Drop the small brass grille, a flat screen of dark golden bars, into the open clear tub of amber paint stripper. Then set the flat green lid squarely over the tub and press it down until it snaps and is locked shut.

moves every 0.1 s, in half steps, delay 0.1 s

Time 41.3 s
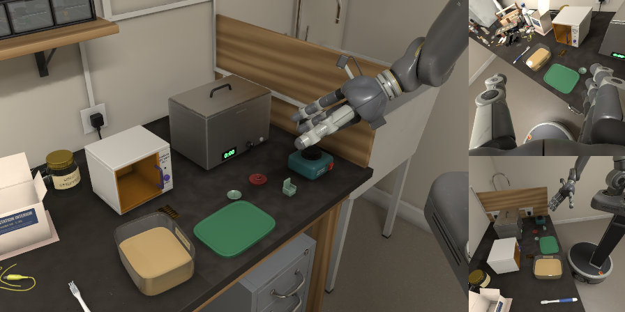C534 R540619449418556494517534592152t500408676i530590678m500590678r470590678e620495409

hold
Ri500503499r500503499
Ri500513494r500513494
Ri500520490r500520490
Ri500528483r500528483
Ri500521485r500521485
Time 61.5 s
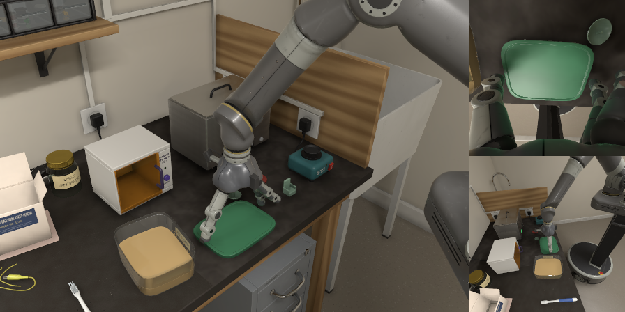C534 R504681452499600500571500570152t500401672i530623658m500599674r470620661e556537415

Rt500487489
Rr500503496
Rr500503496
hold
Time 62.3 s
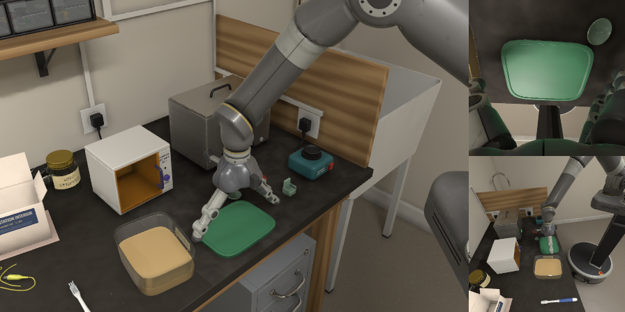C534 R504681452499600500571500570152t500380655i530619660m500618660r470616664e556537415

Rr500505495
Rr500505495
Rr500505495
Rr500505495
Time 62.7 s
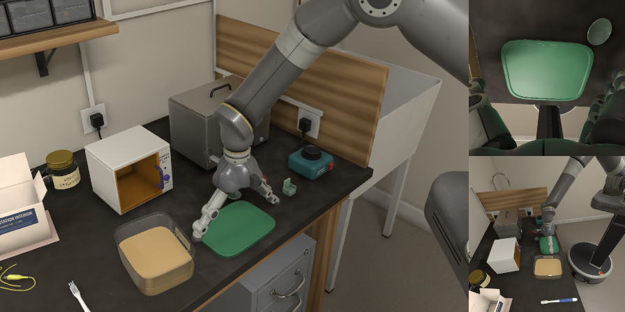C534 R504681452499600500571500570152t500380655i530619660m500618660r470616665e556537415

Rr500505495
Rr500505495
hold
hold
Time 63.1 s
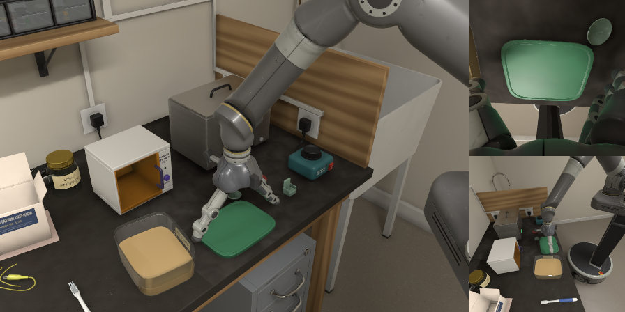C534 R504681452499600500571500570152t500380655i530619660m500618660r470615665e556537415

hold
hold
hold
hold
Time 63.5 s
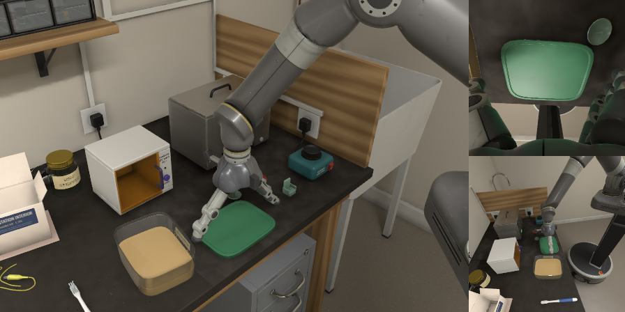C534 R504681452499600500571500570152t500380655i530619660m500618660r470615665e556537415

hold
hold
hold
hold
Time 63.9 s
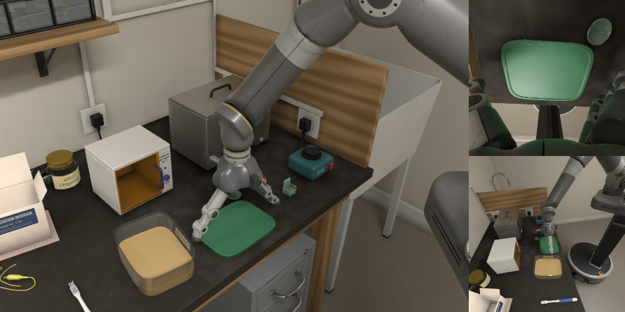C534 R504681452499600500571500570152t500380655i530619660m500618660r470615665e556537415

hold
R500512500t500506506i500494503m500494503r500496499
R500524500
R500530500t500506505m500494503
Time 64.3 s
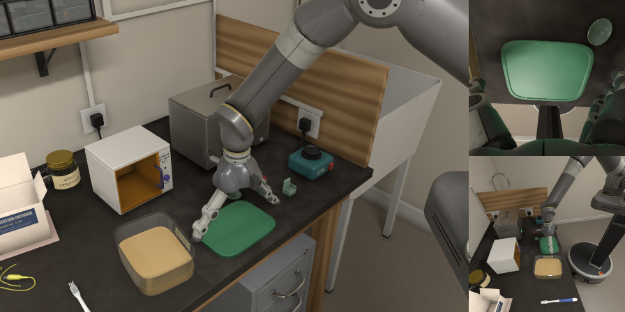C534 R504682452499600500571500570152t500381656i530617661m500617661r470615665e556537415

R500526500500502500500i500498501m500498501r500501497
R503520499
R500512500500500500500r500501499
R500506500i500499500
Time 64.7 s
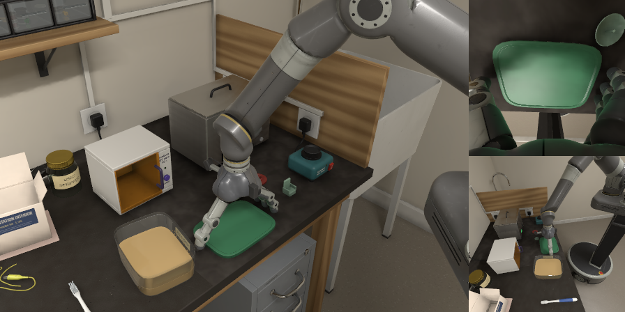C534 R504688452500600500572500569152t500386661i530612663m500612663r470611664e554541416

hold
hold
hold
Rt500505504i500495504m500495504r500495504
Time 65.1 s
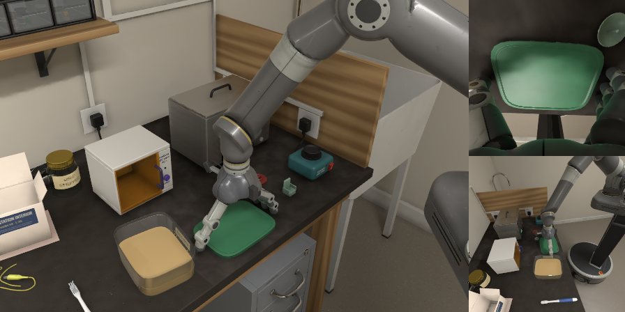C534 R504689452500600500572500570152t500386661i530611664m500612663r470612663e554542416

hold
Rt500505504m500495504r500495504
Rt500505504i500496503m500495504r500495504
Rt500505504i500496504m500495504r500495504
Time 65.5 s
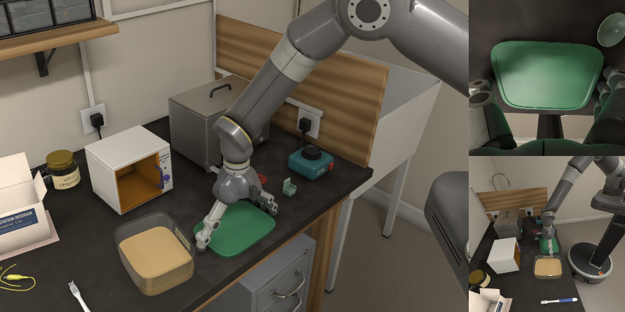C534 R504688452500600500572500570152t500390664i530607667m500608667r470608667e554542416

Rt500505504i500496503m500494504r500494504
Rt500506505i500494504m500493505r500493505
Rt500504502i500493504m500493504r500493504
Rt500502501i500494504m500498501r500498501
